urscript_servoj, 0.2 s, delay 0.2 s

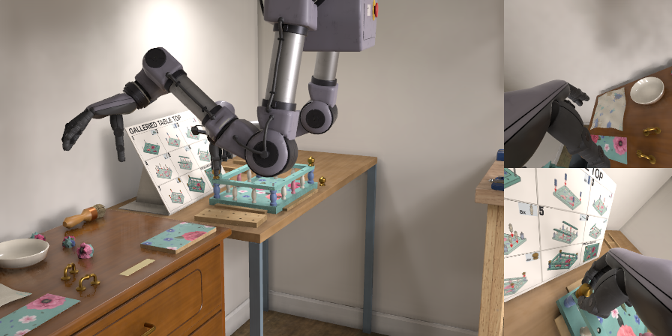R joints 2 5 83 -31 -72 77, 443 -403 112, 3 0 -100, 35 -94 1, 18, tips 14 29 124, 22 63 125, 5 62 125, -12 43 55, -28 40 51. L joints 0 8 130 155 87 -164, 465 288 315, 12 34 -93, -88 -40 -26, 96, tips 15 12 123, 26 -105 124, 5 -106 125, -16 -106 122, -40 -102 103. Torso joints 667. Base. Camera -279 1528 604, 29 -93 -23, -96 -29 -1
servoj([0.0266, 0.0906, 1.4508, -0.5384, -1.2551, 1.3464]) # right
rq_move(206) # right
set_thumb([0.014, 0.029, 0.124]) # right
set_index([0.022, 0.063, 0.125]) # right
set_middle([0.005, 0.062, 0.125]) # right
set_ring([-0.012, 0.043, 0.055]) # right
set_little([-0.028, 0.040, 0.051]) # right
servoj([-0.0001, 0.1383, 2.2691, 2.7016, 1.5135, -2.8648]) # left
rq_move(0) # left
set_thumb([0.015, 0.012, 0.123]) # left
set_index([0.026, -0.105, 0.124]) # left
set_middle([0.005, -0.106, 0.125]) # left
set_ring([-0.016, -0.106, 0.122]) # left
set_little([-0.040, -0.102, 0.103]) # left
set_torso([0.667])
set_base([0.000, 0.000, 0.0000])

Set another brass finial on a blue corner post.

servoj([0.3033, 0.0461, 1.1053, -0.5478, -1.6966, 2.0475]) # right
rq_move(245) # right
set_thumb([0.016, 0.041, 0.121]) # right
set_index([0.021, 0.056, 0.123]) # right
set_middle([0.005, 0.056, 0.123]) # right
set_little([-0.027, 0.040, 0.051]) # right
servoj([0.0017, 0.1413, 2.2687, 2.7048, 1.5161, -2.8637]) # left
set_base([0.000, 0.000, -0.0001])
